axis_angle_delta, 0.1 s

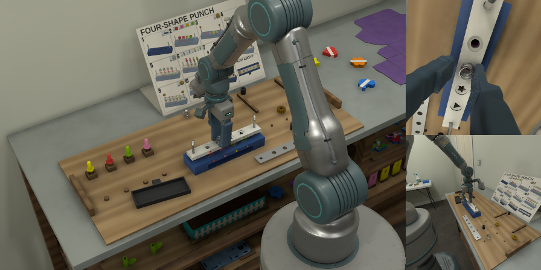R 499 -68 81, 0 0 -100, 99 -16 0, 29. Base. Camera -482 761 1174, 60 -47 -65, -64 -77 -4

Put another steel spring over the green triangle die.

position: 0.1 0.0 0.1; rotation: -0.86 -0.46 -0.21 0.1
base: 0.0 0.0 0.0
